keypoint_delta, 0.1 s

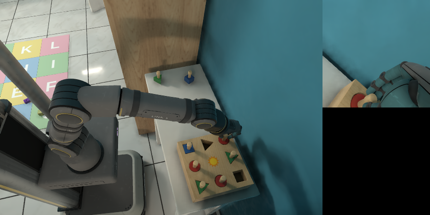R 200 629 297, 1 100 0, 99 -1 14, 11, tips 13 27 104, 20 50 106, 5 51 105. Base. Camera 725, -2 84 55, 100 3 0

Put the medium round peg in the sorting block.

R498485505497501499505500501t500499500i500501500m500501500 B500500500
